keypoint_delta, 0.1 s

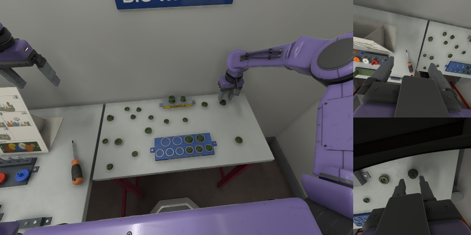R 236 584 502, 0 100 0, 99 0 11, 39. L -431 344 360, 0 100 0, 99 0 10, 94. Base. Head -6 57. Camera 636, 0 84 55, 100 0 0

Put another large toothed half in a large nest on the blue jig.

R503506504500499502500499501 L500500500 B500500500 E500500
